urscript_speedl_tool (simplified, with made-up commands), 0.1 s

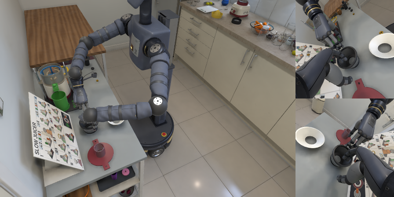R -343 867 797, 0 100 0, 33 0 -94, 55, tips 15 12 125, 24 82 125, 6 82 125, -10 40 66, -21 39 59. L -281 868 672, 0 100 0, 55 0 -83, 54, tips 15 -12 125, 24 -82 126, 6 -82 125, -10 -40 66, -21 -39 59. Base. Camera 1718, 3 69 72, 100 -4 0

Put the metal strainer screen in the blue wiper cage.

right: speedl(in_tool([-0.007, -0.004, 0.112, 0.00, 0.00, 0.00]), a=5)
right: rq_move(111)
right: set_thumb([0.000, 0.000, 0.000])
right: set_index([0.000, 0.000, 0.000])
right: set_middle([0.000, 0.000, 0.000])
right: set_ring([0.000, 0.000, 0.000])
right: set_little([0.000, 0.000, 0.000])
left: speedl(in_tool([-0.006, -0.004, 0.103, 0.00, 0.00, 0.00]), a=5)
left: rq_move(110)
left: set_thumb([0.000, 0.000, 0.000])
left: set_index([0.000, 0.000, 0.000])
left: set_middle([0.000, 0.000, 0.000])
left: set_ring([0.000, 0.000, 0.000])
left: set_little([0.000, 0.000, 0.000])
set_base([0.000, 0.000, 0.00])
